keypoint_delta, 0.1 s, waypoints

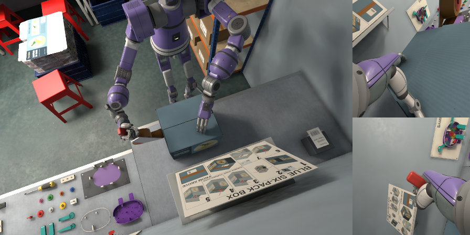R -245 847 236, 86 -45 -24, -18 18 -97, 0, tips 1 49 112, 21 42 64, 5 41 64, -11 36 59. L 64 1050 378, 0 100 -1, 24 1 97, 96, tips 15 37 105, 21 -129 107, 4 -131 108, -12 -131 104. Base. Camera 2097, -7 94 34, 100 8 0

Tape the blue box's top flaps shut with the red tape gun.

R510482501495491496495492496t506520492i500500493m500501498r500502494 L500504501499499498502501506t501499502i500500500m500505503r500501501 B500500500
